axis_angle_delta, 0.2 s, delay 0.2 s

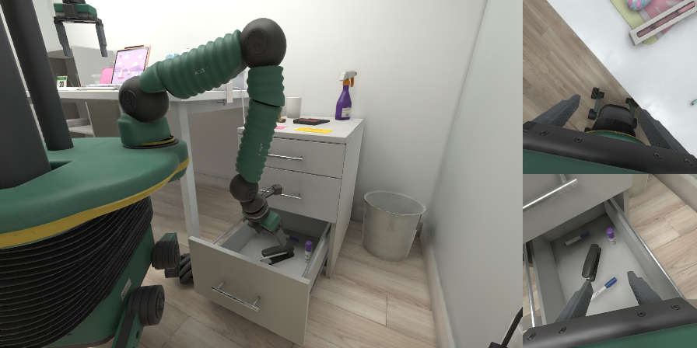R 69 -523 296, 38 -36 -85, -76 -65 -6, 66. L 438 101 870, 0 0 -100, 0 -100 0, 110. Base. Camera -564 -406 747, 93 -11 -34, -12 -99 0

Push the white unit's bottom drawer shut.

right position: -8.8 5.2 2.3; rotation: 0.36 0.72 0.59 14.9
left position: 0.0 0.0 0.0; rotation: -0.05 0.99 -0.10 0.1
base: 0.0 0.0 0.0
